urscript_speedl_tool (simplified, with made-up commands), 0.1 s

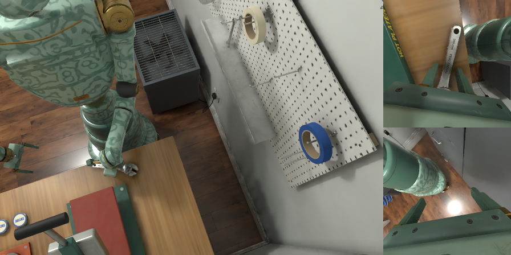R -778 1483 346, 47 88 5, -13 12 -98, 110. L -348 1355 281, -19 98 2, 12 0 99, 43. Camera 2252, 0 95 33, 100 0 0

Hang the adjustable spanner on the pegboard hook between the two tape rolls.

right: speedl(in_tool([0.000, 0.000, 0.000, 0.00, 0.00, 0.00]), a=5)
right: rq_move(0)
left: speedl(in_tool([0.000, 0.006, 0.018, 0.00, 0.00, 0.00]), a=5)
left: rq_move(156)
